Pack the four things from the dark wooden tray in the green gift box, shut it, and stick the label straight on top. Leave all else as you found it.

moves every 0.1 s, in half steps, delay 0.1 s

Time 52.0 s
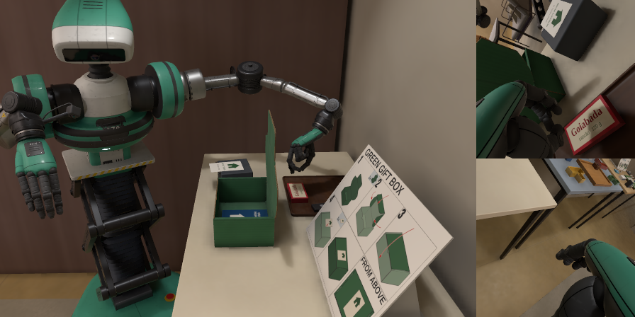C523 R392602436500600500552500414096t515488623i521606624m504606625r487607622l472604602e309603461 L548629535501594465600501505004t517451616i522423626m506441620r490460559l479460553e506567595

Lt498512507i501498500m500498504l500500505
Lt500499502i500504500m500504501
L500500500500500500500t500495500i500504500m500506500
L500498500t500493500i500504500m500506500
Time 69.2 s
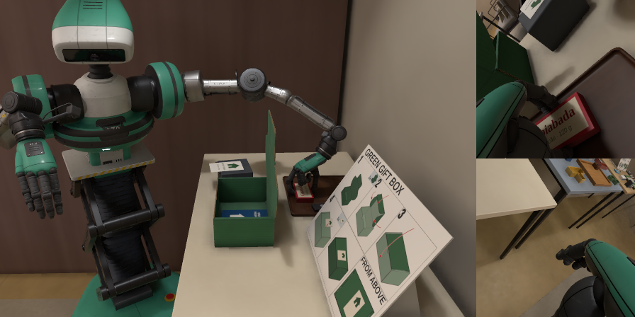C523 R392602436500600500552500414096t515488623i521606624m504606625r487607622l472604602e309603461 L550651535500599486600501503049t515481624i524417626m507416625r490460559l479461553e509569571

L498452501500498500500
L497418499500496500500r499499499l500499499e496462538
L496392500500496500500e496460546
L493376499500494500500e489452545
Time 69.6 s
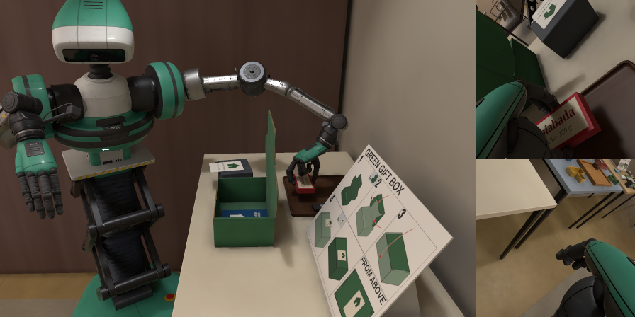C523 R392602436500600500552500414096t515488623i521606624m504606625r487607622l472604602e309603461 L550636534500599486600501505049t515481624i524417626m507416625r490459557l479459552e508562578

L490372498500492500500r500499499
L488370497501492502500
L484368494501492502500
L476372496501492502500
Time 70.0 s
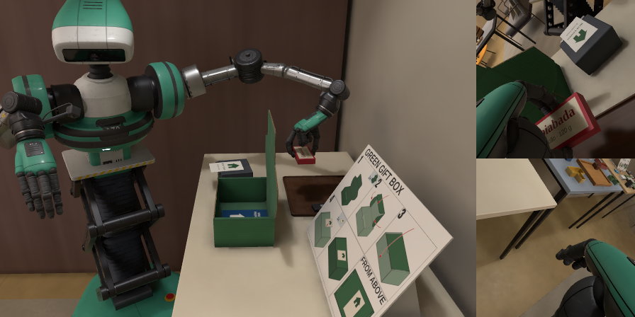C523 R392602436500600500552500414096t515488623i521606624m504606625r487607622l472604602e309603461 L548613534501599486600501510049t515481624i524417626m507416625r490458556l478459551e506555584

L469372495500490500500
L461374492500488500500
L453378490500486500500t504469490m499516496r500499499
L442386486500484500500e479466530
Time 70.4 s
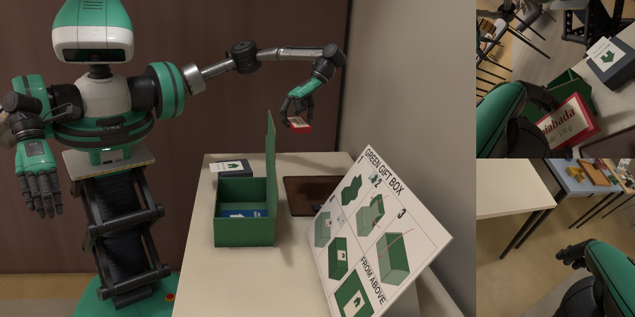C523 R392602436500600500552500414096t515488623i521606624m504606625r487607622l472604602e309603461 L540584532503599486598500519049t515481624i524417626m507416625r490458556l478459551e502547592

L430394483500480500500
L412408478501476502500
L397428476501472502500
L387460468498464501500
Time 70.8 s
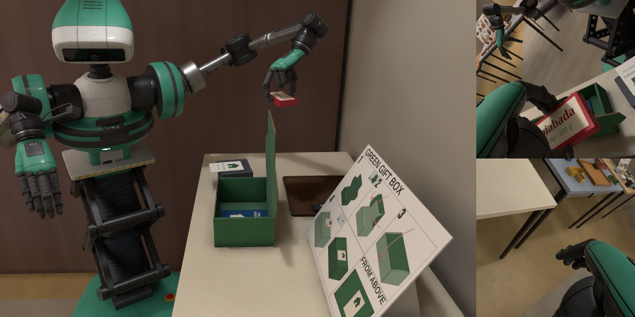C523 R392602436500600500552500414096t515488623i521606624m504606625r487607622l472604602e309603461 L526567529505599487595500532049t516480624i524417625m506416625r490457556l478459551e499543598

L384492463498458501500
L392530457499450503500e502564546
L406562452499446503500t501469491e511586532
L425588447498446501500e527626505
